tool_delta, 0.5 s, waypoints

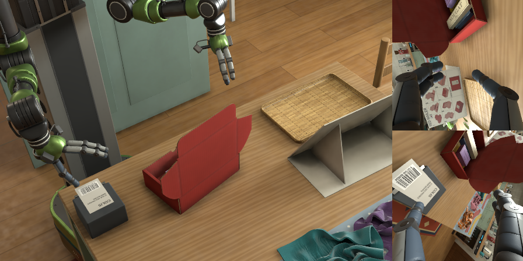R -372 1086 1039, 75 66 -3, 66 -75 6, 126, tips 0 -75 145, 12 74 147, -12 74 147. L 27 1086 1408, 19 66 -73, -8 75 66, 54, tips 0 36 145, 12 -35 146, -12 -34 146. Base. Camera 1293, -5 68 73, 100 7 0

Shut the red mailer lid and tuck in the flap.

R536599519495491509500t500500500i500500500m500500500 L481424584497497493501t500500500i500500500m500499500 B500500500
